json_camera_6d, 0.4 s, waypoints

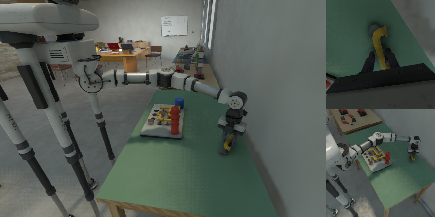R 322 163 730, 4 88 46, 75 28 -60, 34. Base. Camera 538, -3 -88 -47
{"arm": {"position": [0.322, 0.163, 0.730], "rotation": [0.662, -0.371, 0.651, 0.749, 0.281, -0.600], "gripper": 0.034}, "base": [0.000, 0.000, 0.000]}

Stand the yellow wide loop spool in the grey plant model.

{"arm": {"position": [0.322, 0.163, 0.730], "rotation": [0.662, -0.371, 0.651, 0.748, 0.281, -0.601], "gripper": 0.000}, "base": [0.000, 0.000, 0.000]}
